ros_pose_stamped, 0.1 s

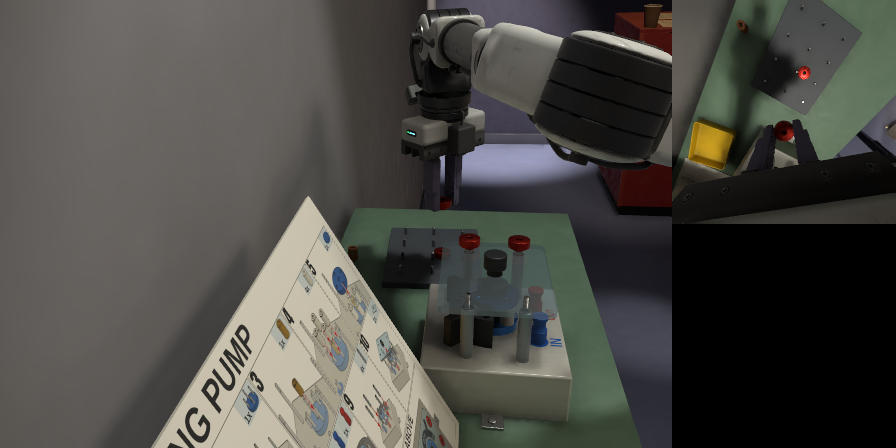R 676 -170 996, 0 0 -100, -71 -71 0, 25. Base. Camera 645 715 1348, 19 -90 -40, -98 -18 -5
pose: {position: {x: 0.6760, y: -0.1700, z: 0.9964}, orientation: {x: -0.924, y: 0.383, z: -0.002, w: 0.000}}
gripper: {position: 0.0246}
base: {forward: 0.0000, left: 0.0000, turn_left: 0.000}

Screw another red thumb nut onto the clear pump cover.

pose: {position: {x: 0.6688, y: -0.1233, z: 1.0204}, orientation: {x: -0.954, y: 0.301, z: 0.002, w: -0.001}}
gripper: {position: 0.0004}
base: {forward: 0.0002, left: 0.0001, turn_left: 0.000}
